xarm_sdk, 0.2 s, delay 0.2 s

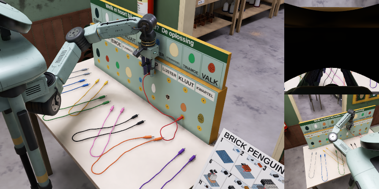R 717 -103 226, 6 0 -100, 1 -100 0, 26. Base. Camera -58 -990 922, 52 63 -58, 77 -64 0
arm.set_servo_cartesian([717.0, -102.7, 225.7, 180.0, -3.6, 0.4])
arm.set_gripper_position(187)
base.move(0.0, 0.0, 0.0)

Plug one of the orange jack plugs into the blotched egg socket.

arm.set_servo_cartesian([686.8, -135.9, 234.9, 179.9, -4.0, -3.7])
